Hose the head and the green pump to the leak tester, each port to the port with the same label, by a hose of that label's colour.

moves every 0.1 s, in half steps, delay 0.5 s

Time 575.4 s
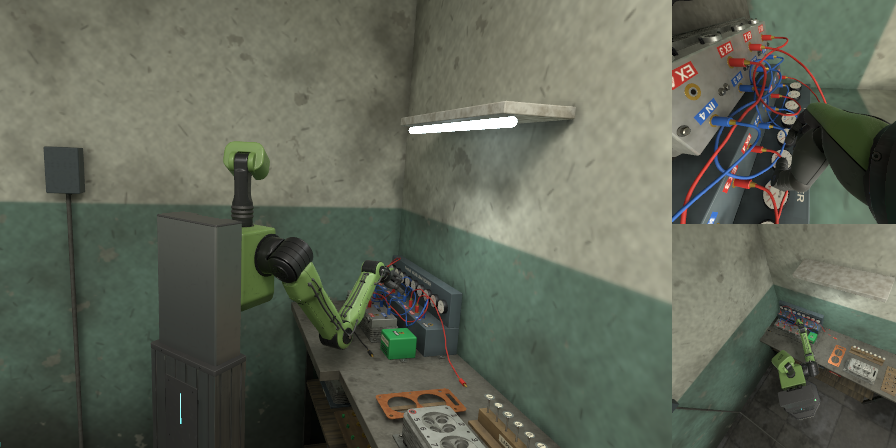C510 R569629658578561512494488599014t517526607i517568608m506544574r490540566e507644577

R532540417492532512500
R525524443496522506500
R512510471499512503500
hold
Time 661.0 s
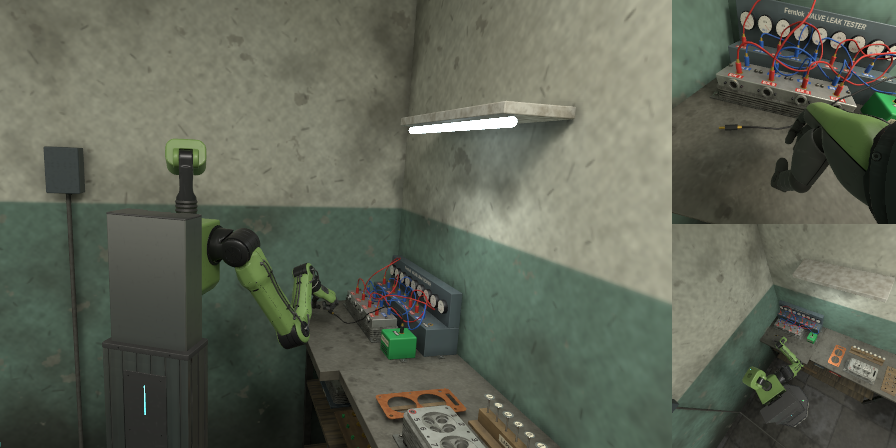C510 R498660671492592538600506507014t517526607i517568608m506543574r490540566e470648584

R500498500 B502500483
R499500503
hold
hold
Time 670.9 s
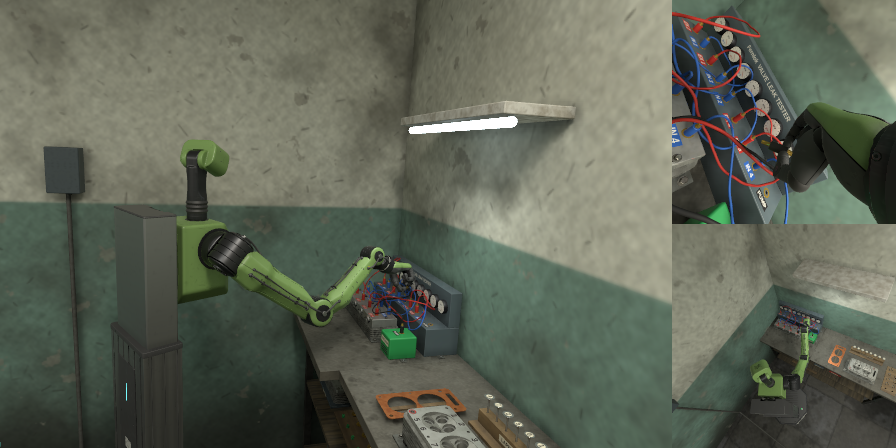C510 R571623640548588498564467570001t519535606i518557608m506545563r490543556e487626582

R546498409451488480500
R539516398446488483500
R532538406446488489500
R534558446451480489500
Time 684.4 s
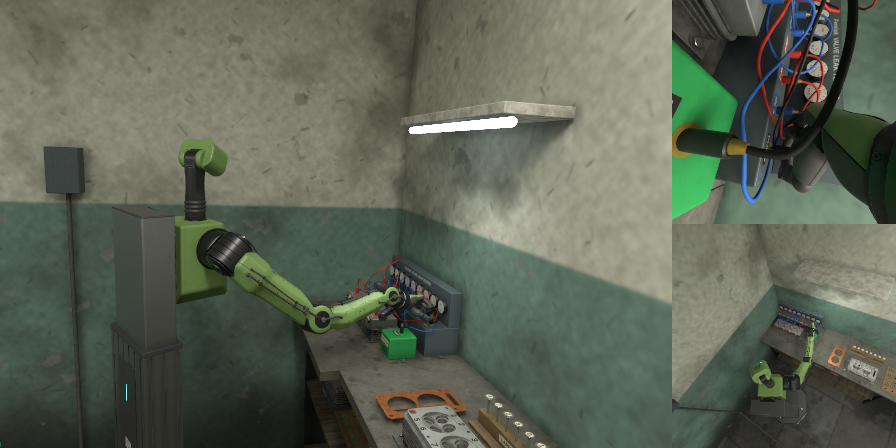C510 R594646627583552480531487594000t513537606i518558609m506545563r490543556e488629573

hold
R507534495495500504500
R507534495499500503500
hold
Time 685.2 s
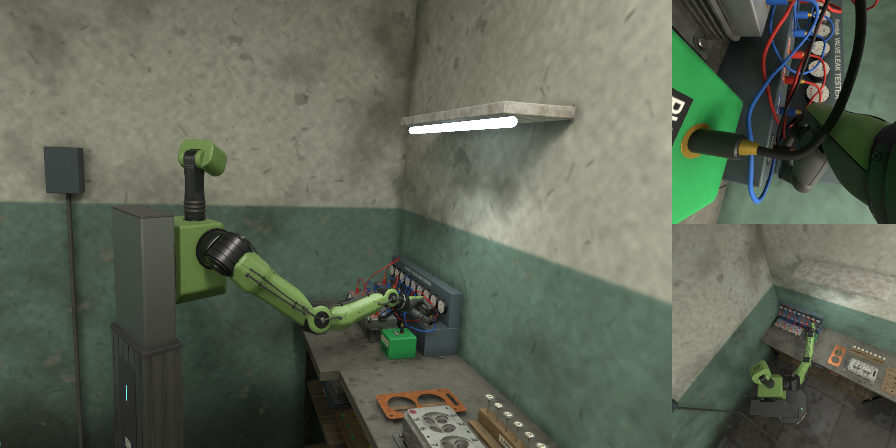C510 R593647627583552480531488594000t513537605i518558609m506545563r490543556e488629573

R505498502480498510500
R503496501486498508500
R502494499
hold
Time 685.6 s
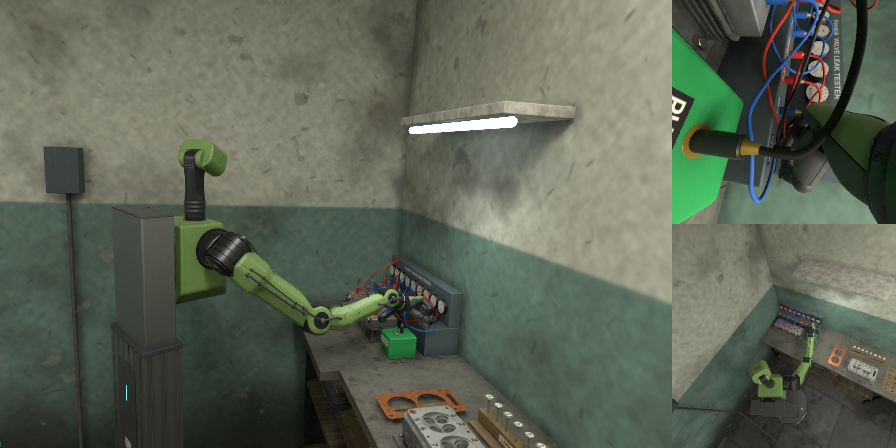C510 R593647627582553478531492595000t513537606i518558609m506545563r490543556e488628574

hold
Ri507472478
R503494501t504520487i505479485m500499502r500499502
R498488501t502505497i501495495m500498507r500499505
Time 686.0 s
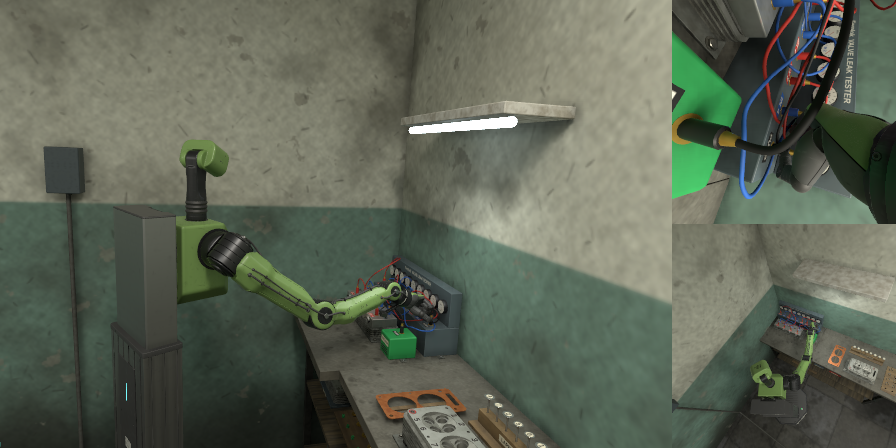C510 R594646627579555473530503595001t516536606i518558609m506545563r490543556e490625577

R494482502t501493501i499508499m500500508r500496507
R488470503t500490502i499511499m500500509r500498508
R478456504t500490502i499511500
R468448506t500495499i499510500
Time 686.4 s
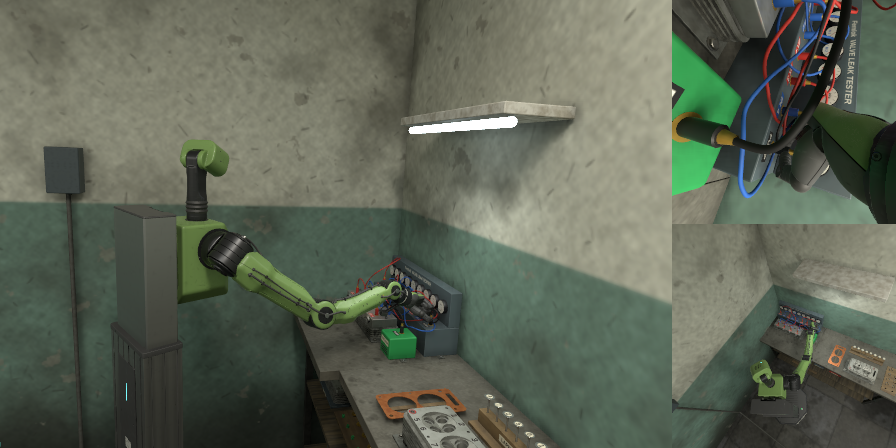C510 R594646627579555473530504595001t516536606i518558609m506545563r490543556e490625577

R458440512504498499500i498509500
R449442512502498499500t499493499i498513499
R443446503498496501500i499506500
R421450486494496502500t499495500i500501500
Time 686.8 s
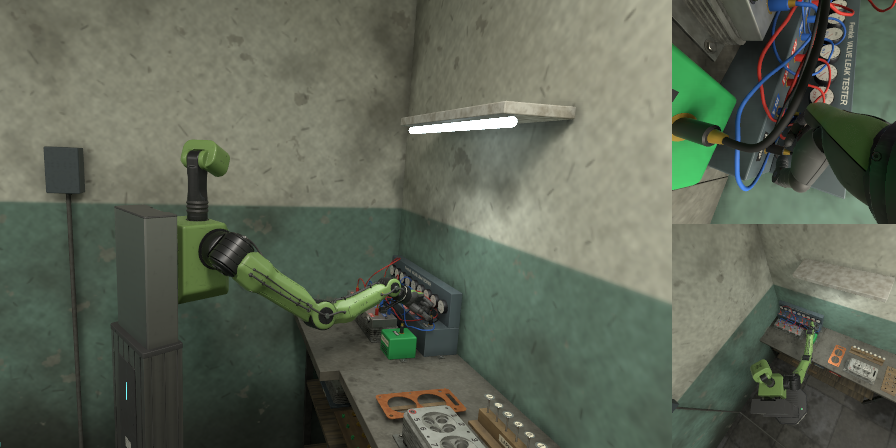C510 R592643627579555473529505595012t517526608i518564607m506544574r490540565e489626576

R396450470492496501500
R380454457492496501500
R377458454494496502500
R379452460499498503500
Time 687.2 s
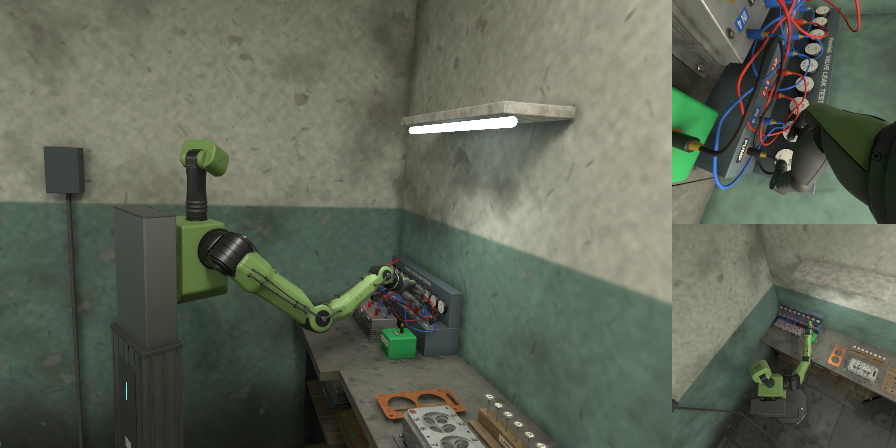C510 R582631629580555475527504596026t517520607i516578607m506544575r490540566e487629576

R384440466506498504500
R383442465510500503500
R385456459512500502500
R407474461509500501500
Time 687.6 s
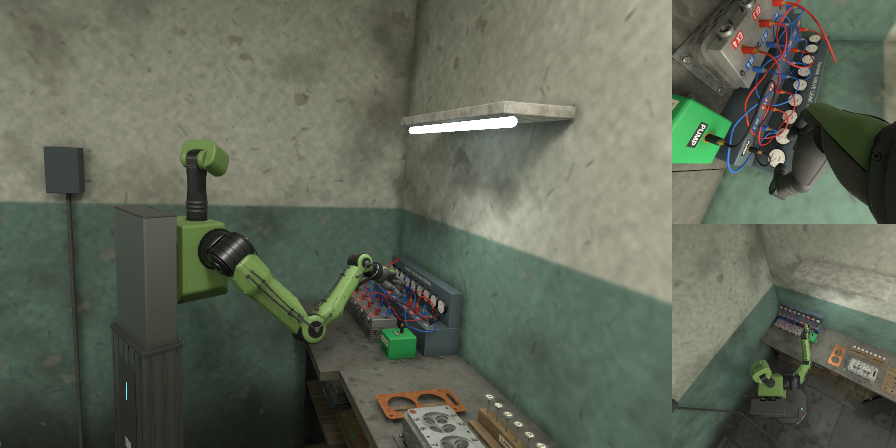C510 R559621622580554475524509597026t517518607i516576607m506544575r490540566e481638570

R439486470
R470496484501500502500
R489500494
R497500499
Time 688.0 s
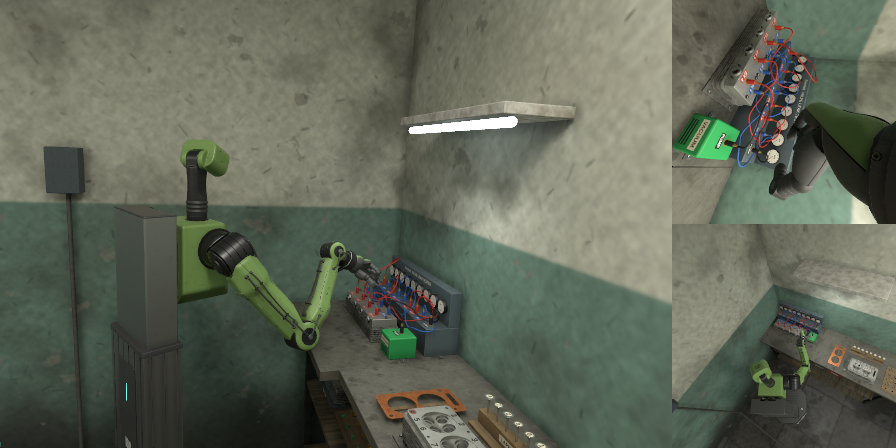C510 R535611615580556479523503597026t517518607i516576607m506544575r490540566e476642568

hold
hold
R521510505500502500500t500505500i500495501
R547522509500504500500
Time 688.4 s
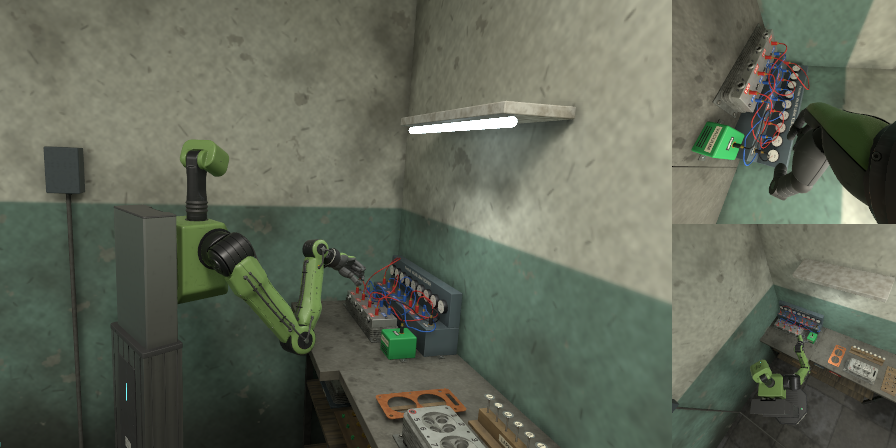C510 R527609611580557481522502597026t517518607i516576607m506544575r490540566e474643567

R571538515497506499500i500495500
R585550520497504499500i500496500
R593556523499504498500
R589554525499502498500t500502500i500498500
R570542520499502498500t500500499i500498499
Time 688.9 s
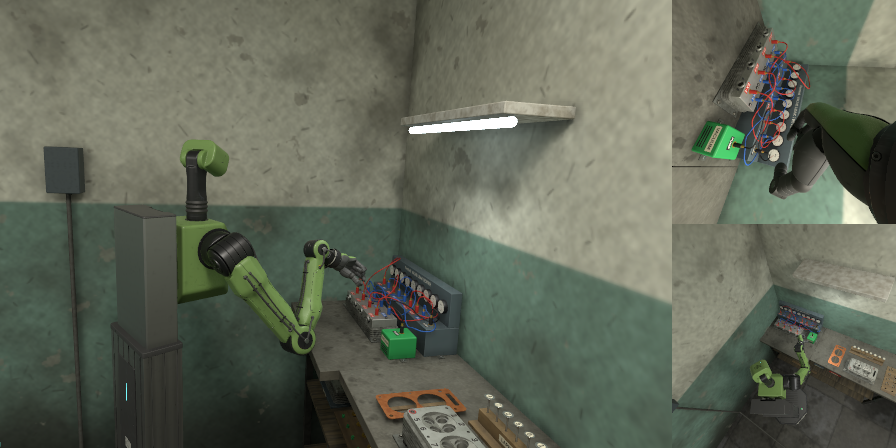C510 R531611612579557479524502597021t517522607i517572608m506544575r490540566e475643566

R546528514t501506498i502492497m500500497r500500498
R522514506501500497500t500501499i500498499m500500499r500501500
Rt501505499i501496499m500500498r500500498
Rt500499501i499504501m500500502r500500501
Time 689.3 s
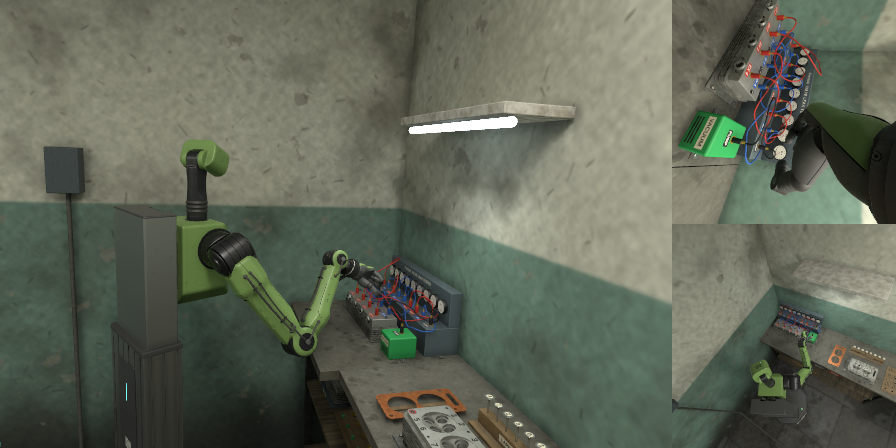C510 R549622616579557476527503596017t516524607i517568608m506544575r490540566e477642563

Ri499504501
hold
hold
hold
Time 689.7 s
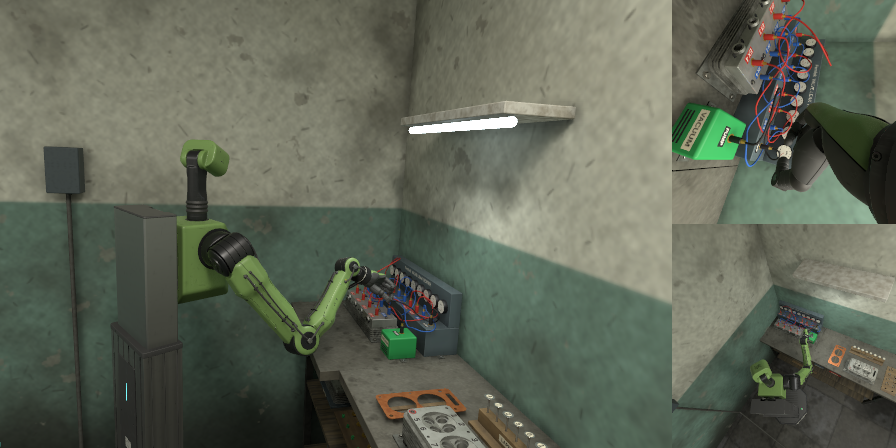C510 R555626617579556475528503596011t517528605i518564606m507544573r490541565e477642563

R499500503
hold
hold
hold
R500498500 B501500501
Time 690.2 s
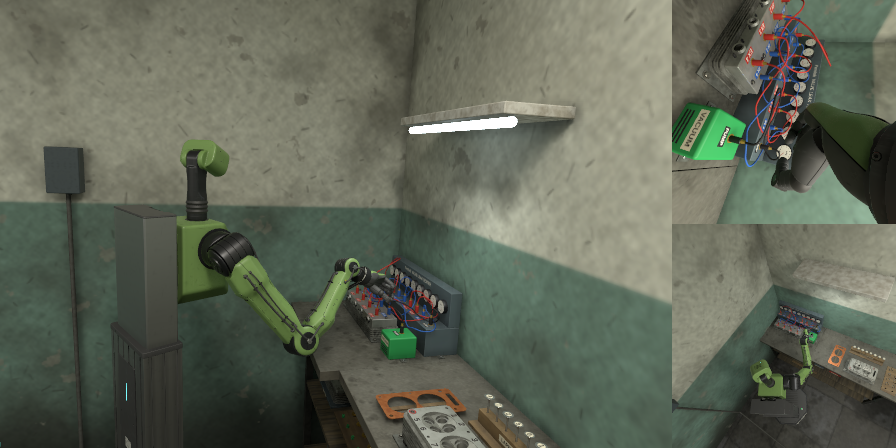C510 R555626617579556475528503596014t517527606i517567607m507544575r490540566e477642563

B505500510
B514500526
R501502504 B525501545
R504504509 B533502559
B537502567
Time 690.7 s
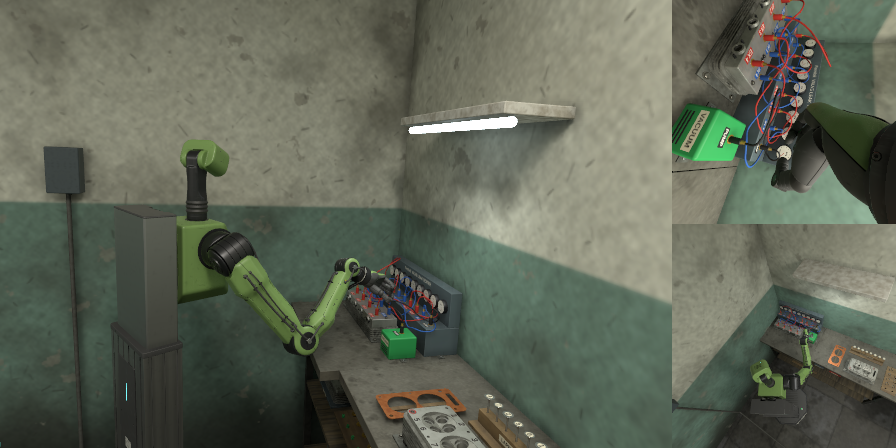C510 R555626618579556476528503596014t517527606i517567607m507544575r490540566e477642563

R500500504500500500500 B537502566
B534502561
B528501550
B518501532
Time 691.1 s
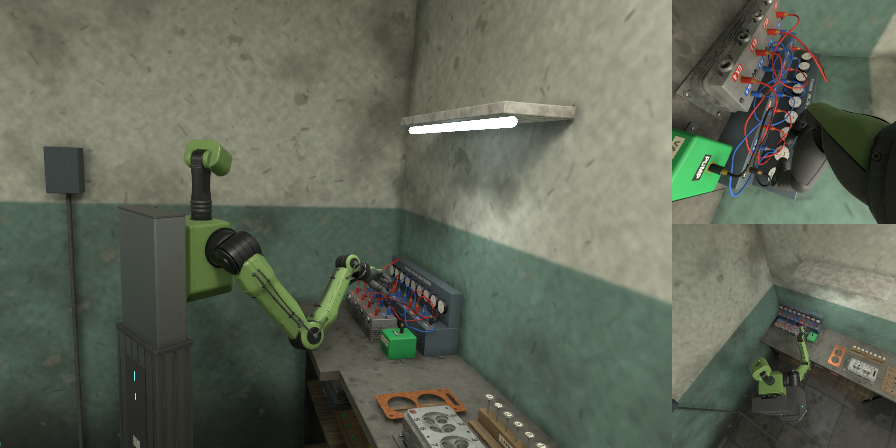C510 R555625643581556485517502599014t517527606i517567607m507544575r490540566e483642580

R499498496
R498496490
R498496490
hold
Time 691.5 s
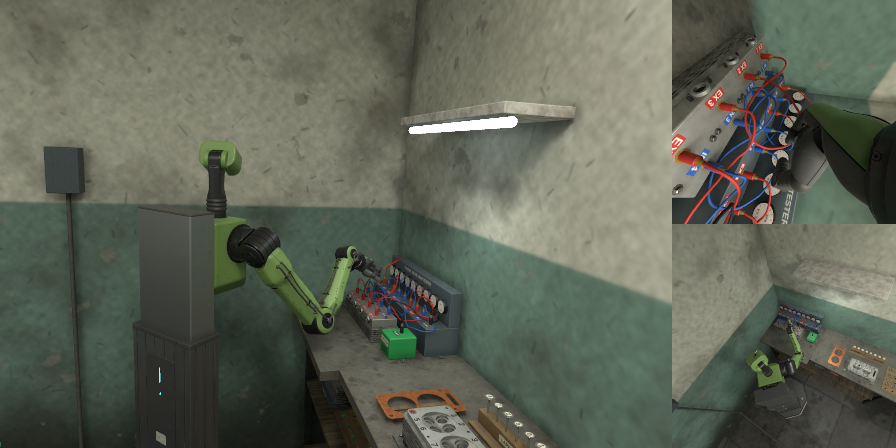C510 R549626682583556499499503600014t517527606i517568607m507544575r490540566e489642608

hold
hold
hold
hold
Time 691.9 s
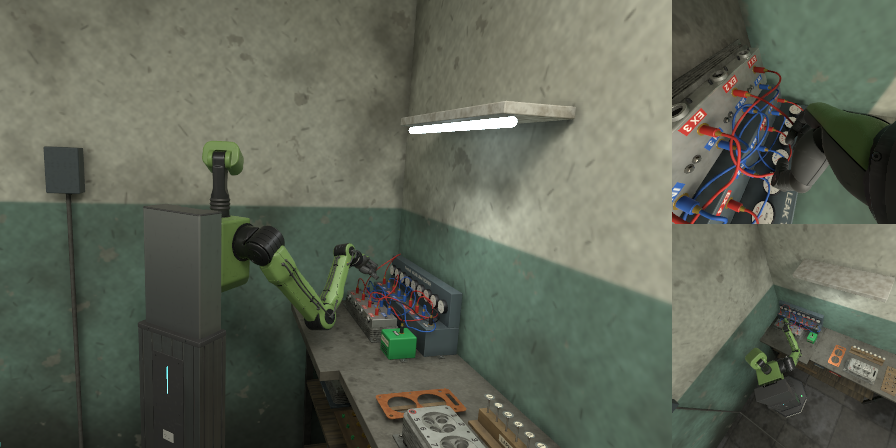C510 R547625686583556501497502600014t517527606i517568607m507544575r490540566e490642611

hold
hold
hold
R520498518502500499500
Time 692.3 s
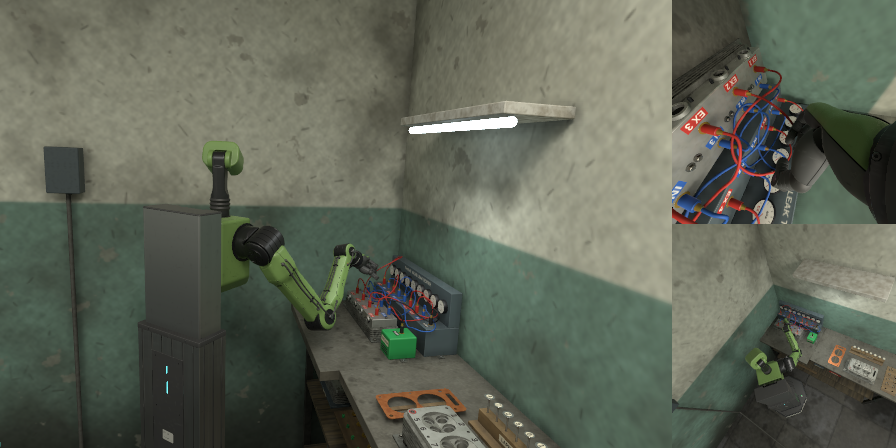C510 R547625686583556501497503600014t517527606i517568607m507544575r490540566e490642611

R541502540504502500500
R561516562504500499500
R567538572501498497500
R571564565
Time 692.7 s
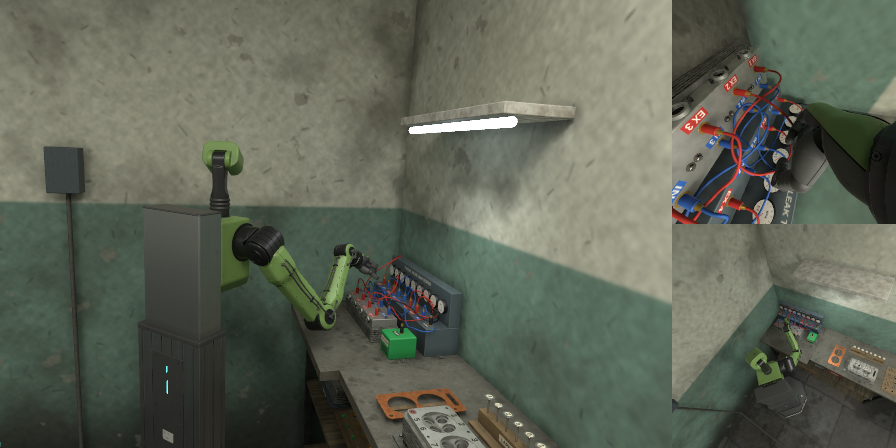C510 R547626686583556501497503600014t517527606i517568607m507544575r490540566e490642611

R566582547502500499500
R553572526
R539548511502502499500
R522522502
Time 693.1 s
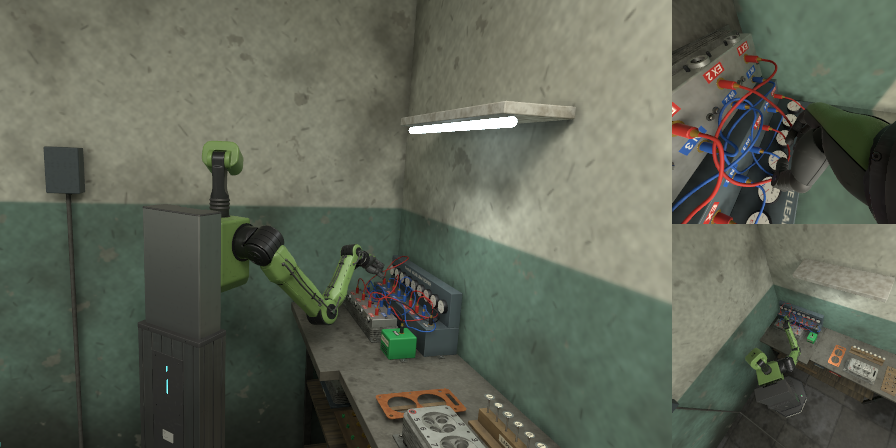C510 R559629697583555502497501600014t517527606i517567607m507544575r490540566e492637618

R508510499i500500501
hold
hold
hold
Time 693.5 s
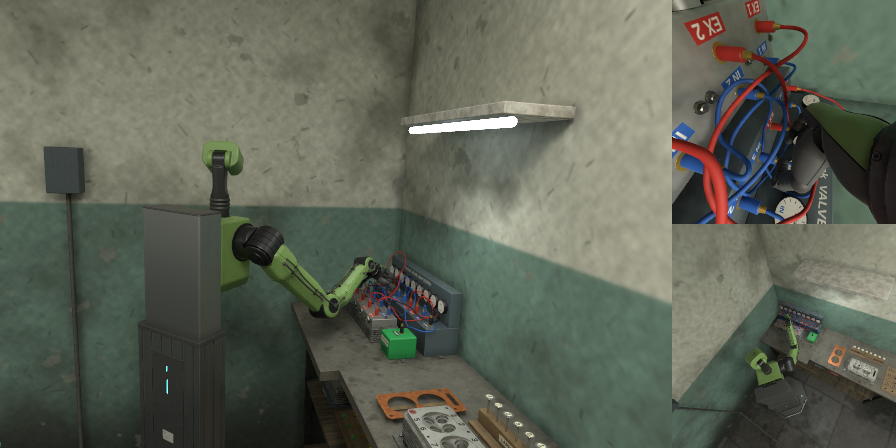C510 R570642704583555502498500600014t517527606i517568607m507544575r490540566e493634621

R506506500
R514510497500502500500
R517512495
R515512494
R511508496499500498500i500500499
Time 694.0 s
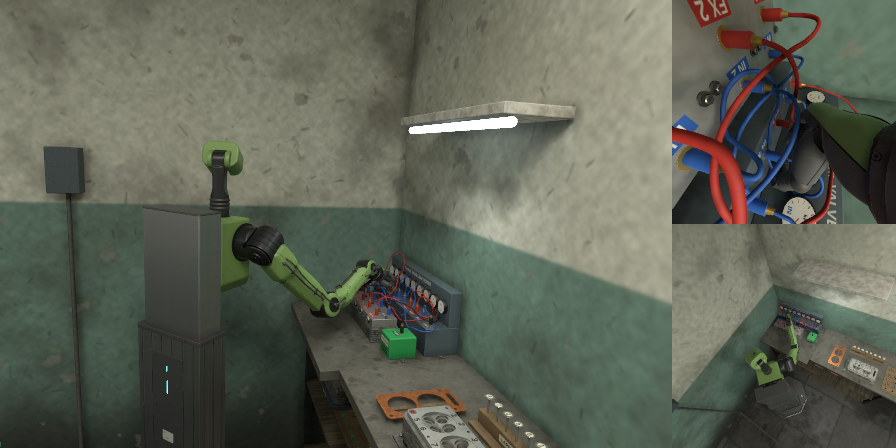C510 R571643703583555502498500600014t517527606i517568608m507544575r490540566e494634621

R509506496
R506504498
Ri500499500
Rt500504500i500496500
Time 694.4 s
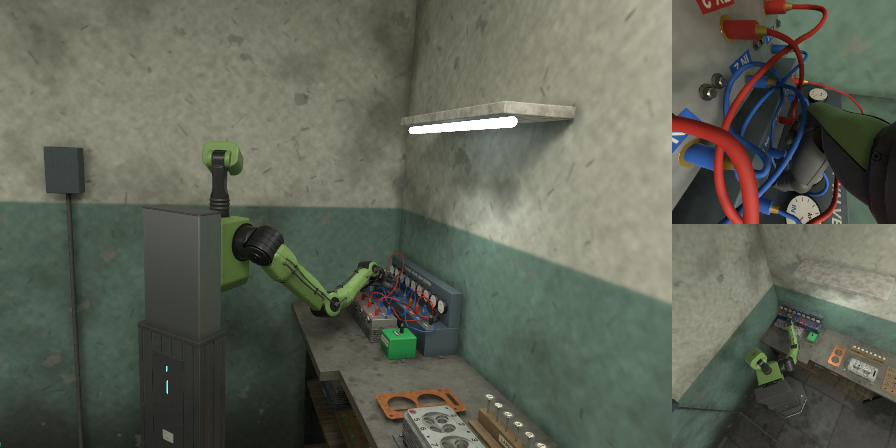C510 R574645703583555501499500600014t517527606i517568608m507544575r490540566e495634621

R504502499t501505500i501495500
Ri501495500
Ri500495500
Ri500495500
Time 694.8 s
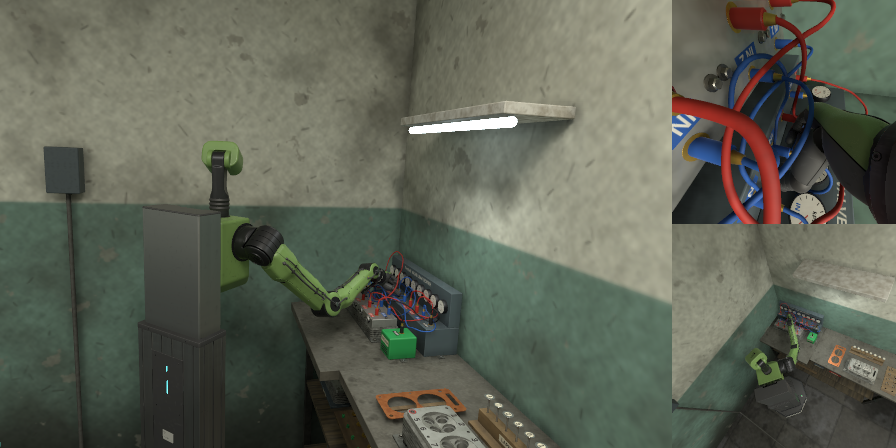C510 R575646703584554501499500600014t517527606i517568607m507544575r490540566e495633621

Rt500501500i501495500
Rt499503500i500498500
Rt500504500i500501500
Rt500501500i500499500
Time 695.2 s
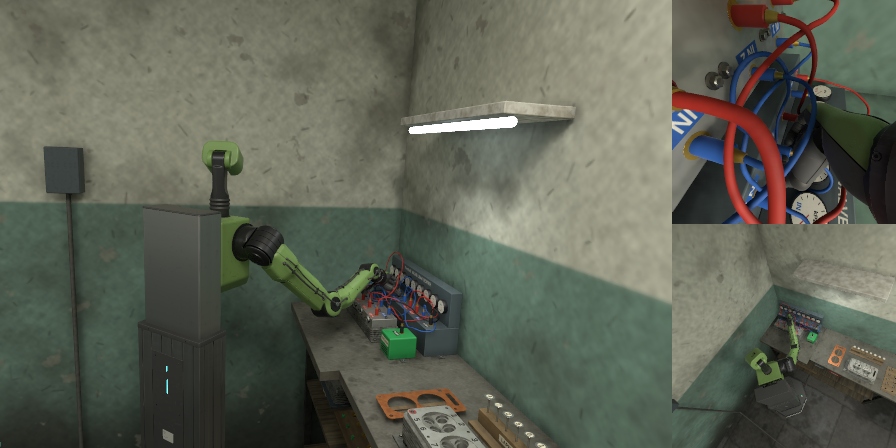C510 R575646702584554500499500600007t518531606i518563608m507544575r490540566e495633621

Rt501509495i502489494m500500498r500500499
Rt502519488i504479487m500500497r500500497
Rt504526482i506474480m500500497
Rt504526482m500500497r500500497
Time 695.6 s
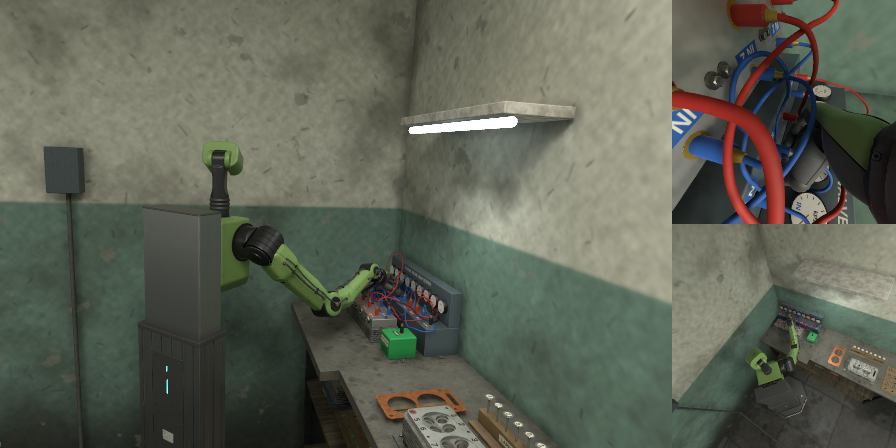C510 R575646702584554500499500600003t517533606i518559608m507544575r490540566e495633621

Rt504526481m500500497r500500497
Rt504525482i506475480m500500497
Rt503521486i505477484m500500497r500500497
Rt502518489i504480488m500500497
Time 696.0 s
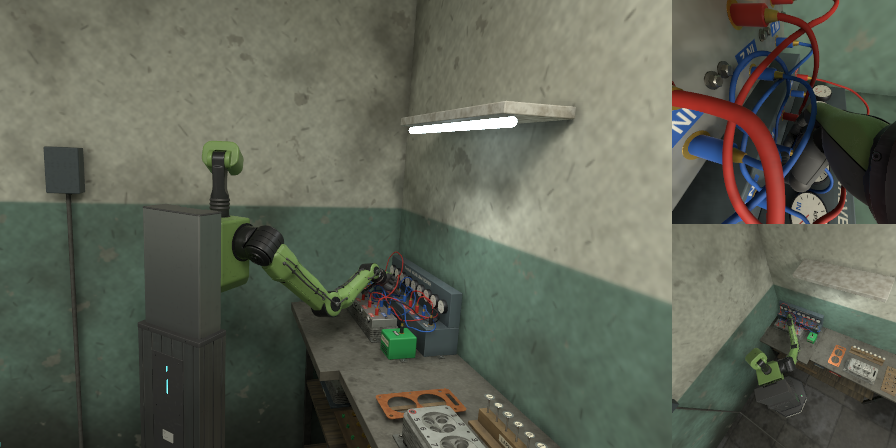C510 R575646702584554500499500600001t518535606i518558608m507544572r490541563e495633621

Rt502514492i504484491m500500497r500501497
R502498499t502516490i504482489m500500497r500501497
R502496499t503519488i505480486m500500497
R502492499500500500500t503521486i505477484m500501498r500501499
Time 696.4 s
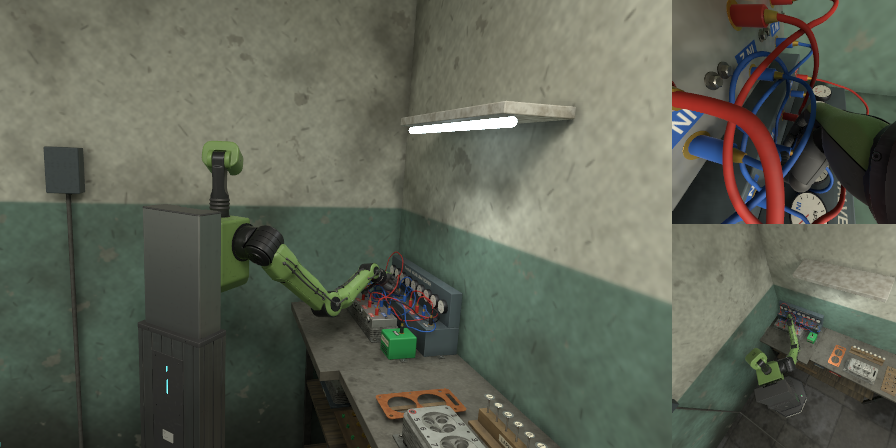C510 R575646702584554501499500600000t517536606i518559608m507544568r490541560e495633621

R501490497t504524483i506475481m500501498r500502499
R500488500t504526481i507473479m500501499
R500486500t504527479i507473477
R500486500
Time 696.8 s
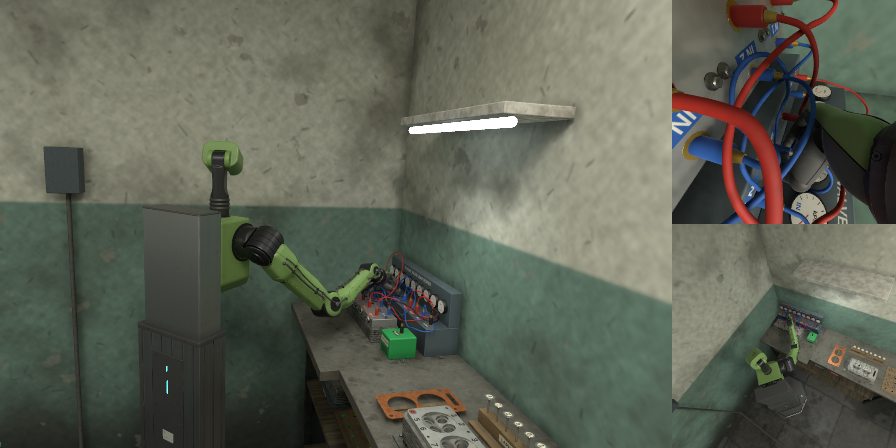C510 R575646702584554500499500600000t517536606i518558609m507544564r490542556e495633621

R500488500
hold
hold
R498490501
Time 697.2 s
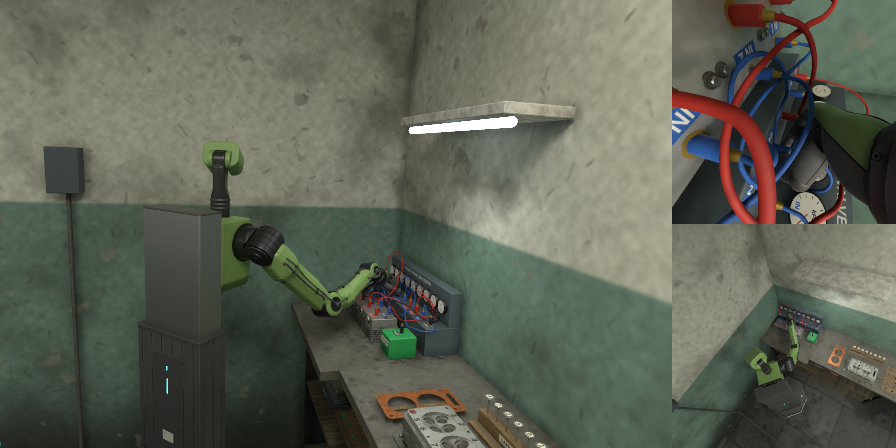C510 R575646702584555500500501600001t518536606i518558609m507545562r490543555e495633621

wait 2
R501488502
R501486502
R501484502502500499500
R501482502
R499478503
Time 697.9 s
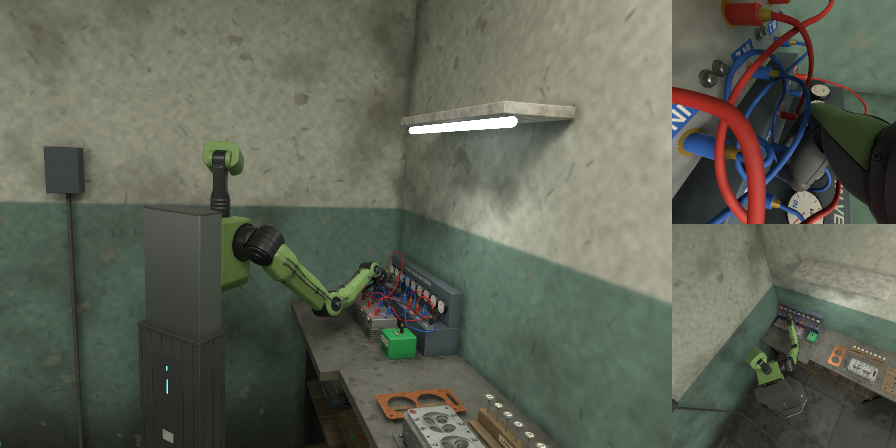C510 R575645702584554500500501600001t519536606i518559609m507545562r490544555e495633621

R499476503
R499476503
R496496501t503526481i507473479
Rt502522485i505476483m500500499r500500499
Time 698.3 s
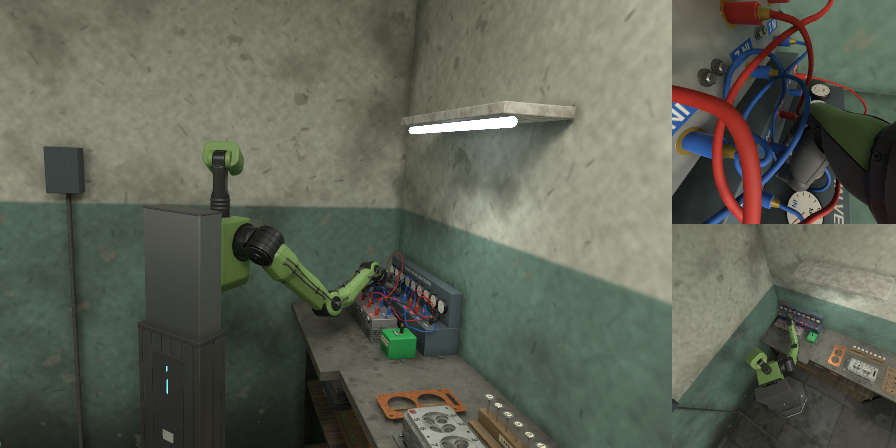C510 R575645702584554500500501600001t520536606i518558609m507545562r490544555e495633621

Rt502518488i505479486m500501498r500501498
Rt502514492i504483490
Rm499500500r499500500
Rt501514492m500499501r500500501
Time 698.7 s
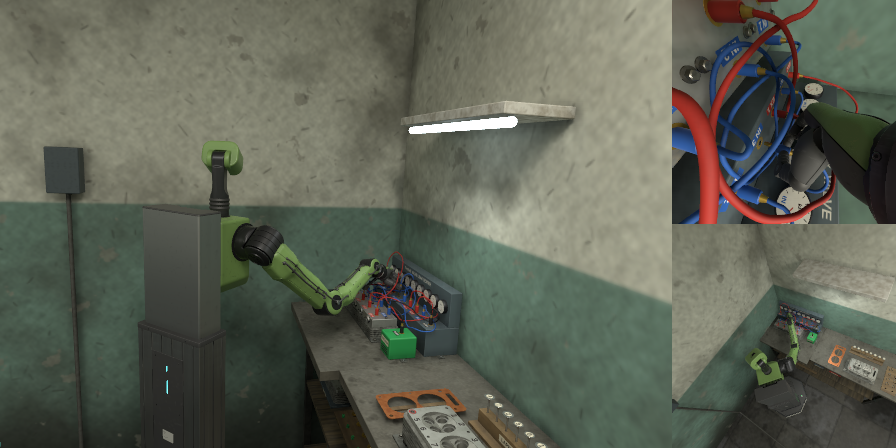C510 R575641702584554500500500600000t518537606i518558609m507545562r490544555e496632621

hold
hold
hold
hold
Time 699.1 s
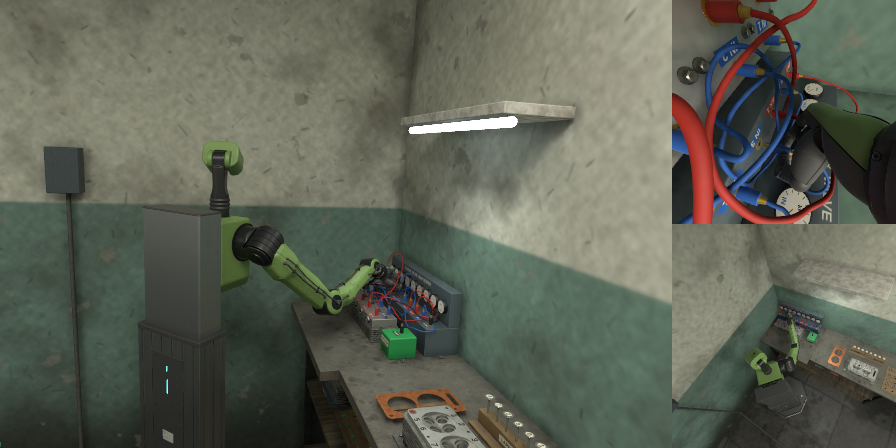C510 R575641703584554500500500600001t518536607i518558609m506546561r490544554e496632621

R497502497
R497506497
R499508496
R499506498
R499506498
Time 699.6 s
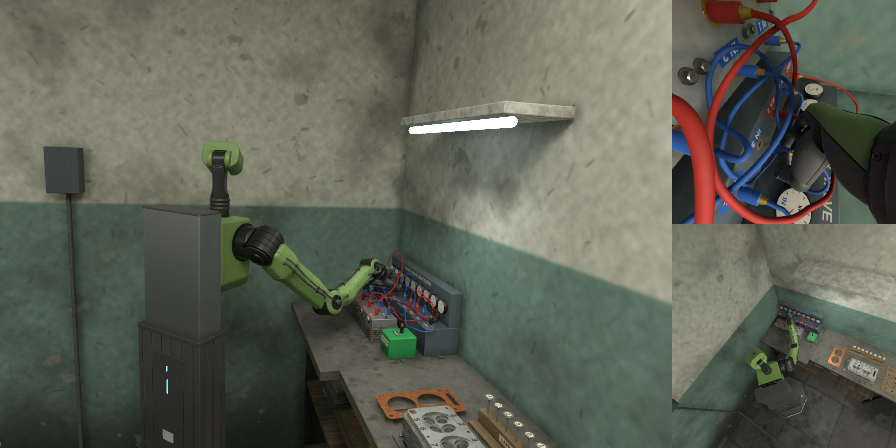C510 R575641703584554500500500600001t518535607i518558609m507545561r490544555e496632621

R500506500
R500506500
R500506500
hold
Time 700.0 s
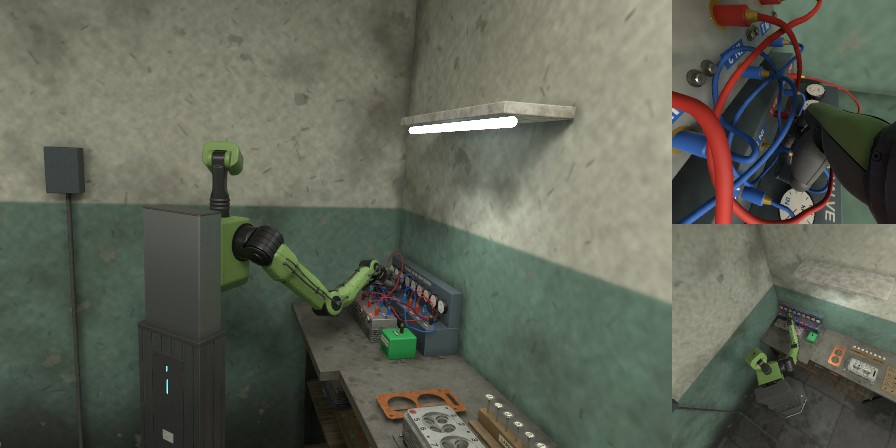C510 R575643702584554500500500600001t518535607i518558609m507545561r490544555e495633621

R500506500t503518489i504482488m500500501r500499501
Rt503520487i505479486
Rt504523485i506477483
Rt504525482i506475480
